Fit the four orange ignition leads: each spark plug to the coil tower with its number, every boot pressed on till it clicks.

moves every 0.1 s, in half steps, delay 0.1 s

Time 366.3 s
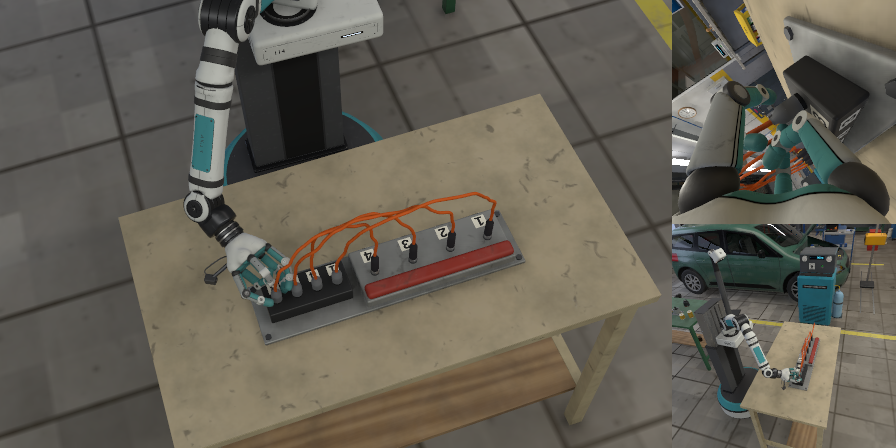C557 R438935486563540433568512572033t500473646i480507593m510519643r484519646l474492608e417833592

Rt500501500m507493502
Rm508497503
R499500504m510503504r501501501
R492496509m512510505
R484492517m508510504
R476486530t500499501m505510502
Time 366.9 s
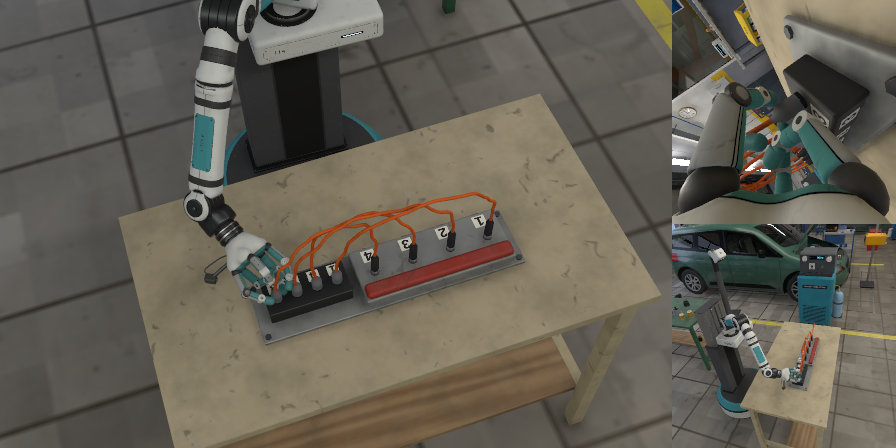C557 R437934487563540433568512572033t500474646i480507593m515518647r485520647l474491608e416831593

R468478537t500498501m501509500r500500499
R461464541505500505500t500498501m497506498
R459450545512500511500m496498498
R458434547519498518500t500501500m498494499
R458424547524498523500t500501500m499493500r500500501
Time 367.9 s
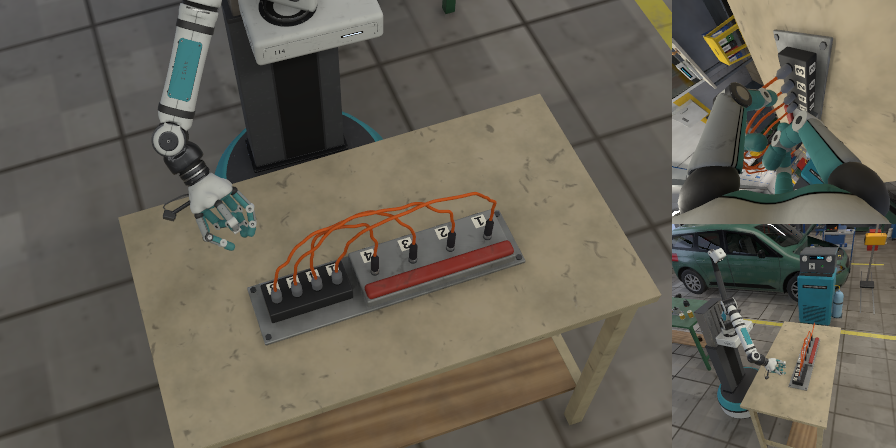C557 R416908509549570448566510575035t500473647i480507593m515520647r485520647l474491608e418803618

R495492507
R502498502502498500500
hold
R500496502500500500500
hold
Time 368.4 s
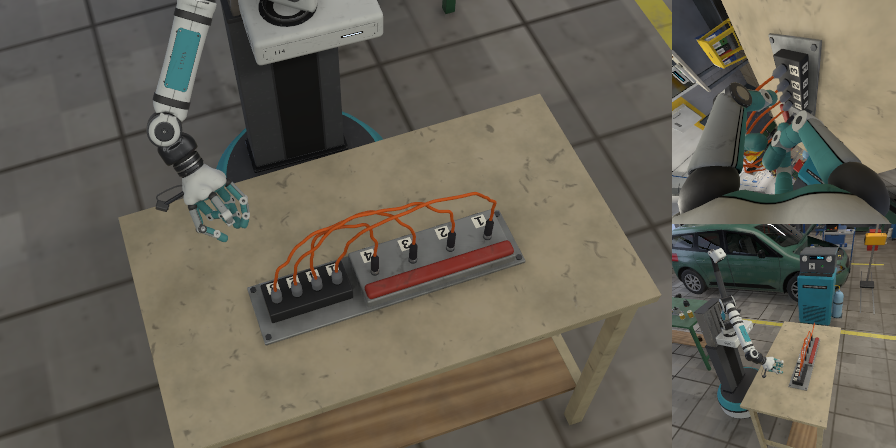C557 R415907511549571449565509575035t500473647i480507593m515520647r486520647l474491608e418803618

hold
Rt500497501i501499506m502502501r498502501l499500504
Rt500483505i511496528m511515505r489515505l491497521
Rt500463506i556482556m523531506r478530505l468490537
Rt500452502i590471549m529540503r469543501l453485534
Rt500461497i591471525m527538496r477532498l450484517
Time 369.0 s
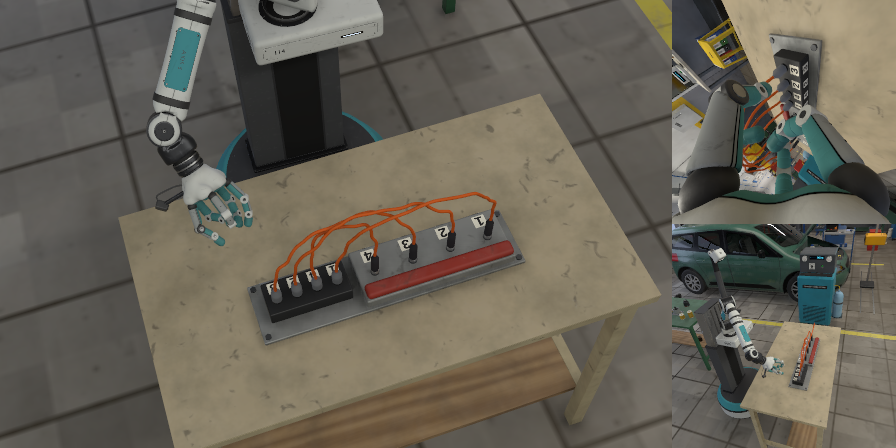C557 R415907511549571449565509575084t500448653i505498636m529540653r471539652l457486638e418803618

Rt500473494m519526493r481526494
Rt500484495i530490493r490514495
Rt500491497i512496496l495498499
hold
Rt500498500
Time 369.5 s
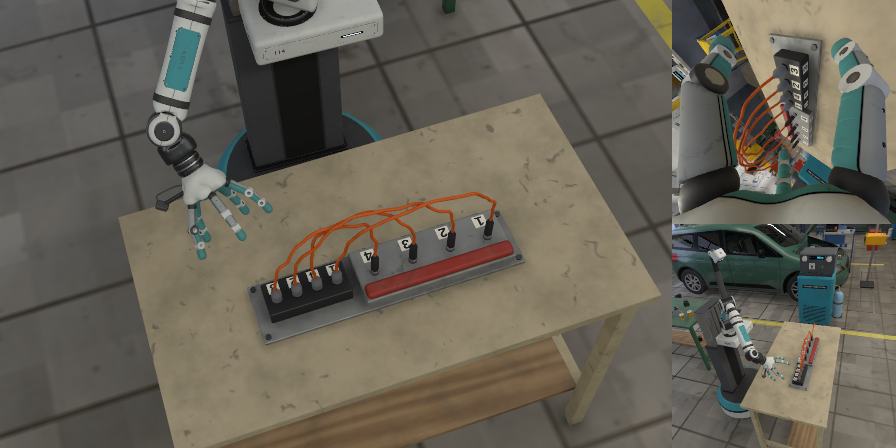C557 R415907511549571449565509575158t500411647i583473647m552572647r448571647l415473647e418803618

Rt500499500
Rt500501500
hold
hold
hold
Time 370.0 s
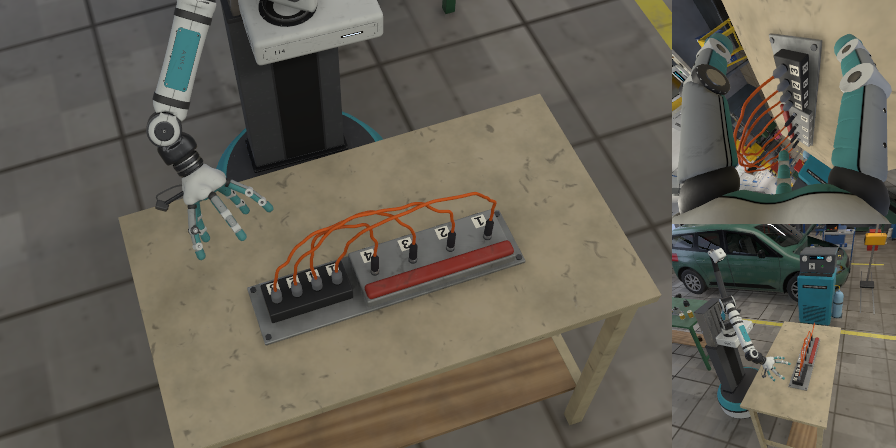C557 R415907511549571449565509575158t500410647i585472647m553572646r447572647l414472647e418803618

hold
hold
hold
hold
hold
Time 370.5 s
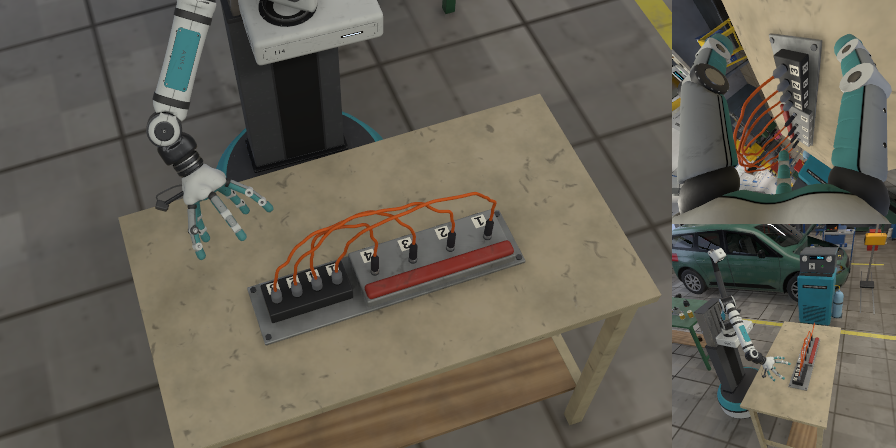C557 R415907511549571449565509575158t500410647i585472647m553572646r447572647l414472647e418803618

done
